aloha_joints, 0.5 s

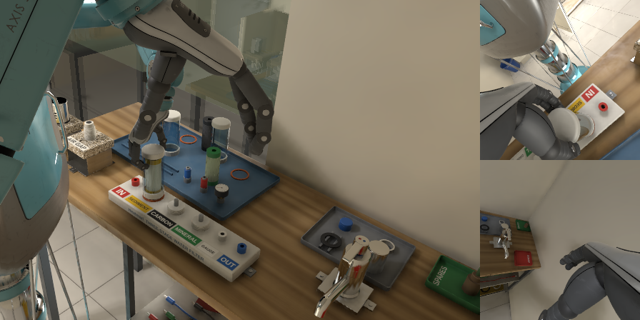R joints 98 55 -43 110 79 -115 45, 419 -302 544, 0 0 -100, 100 -1 0, 96, tips 15 -12 123, 21 106 124, 4 106 125. L joints 81 64 -101 127 88 -70 -69, 297 252 161, 24 27 -93, 60 71 36, 53, tips 15 -13 124, 24 -81 125, 6 -81 125. Torso joints 449. Base. Camera 425 -706 771, 8 84 -53, 99 -3 10
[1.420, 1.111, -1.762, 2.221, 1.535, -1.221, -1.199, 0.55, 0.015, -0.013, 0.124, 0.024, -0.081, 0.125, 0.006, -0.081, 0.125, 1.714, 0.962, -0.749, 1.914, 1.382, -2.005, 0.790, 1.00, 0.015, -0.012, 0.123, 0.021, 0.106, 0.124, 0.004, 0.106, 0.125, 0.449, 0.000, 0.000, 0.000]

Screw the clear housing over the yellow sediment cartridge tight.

[1.466, 1.017, -1.831, 2.261, 1.477, -1.479, -2.203, 0.40, 0.017, -0.032, 0.121, 0.023, -0.072, 0.124, 0.006, -0.070, 0.123, 1.713, 0.962, -0.748, 1.918, 1.384, -2.005, 0.792, 1.00, 0.015, -0.012, 0.123, 0.021, 0.106, 0.124, 0.004, 0.106, 0.125, 0.450, 0.000, 0.000, 0.000]
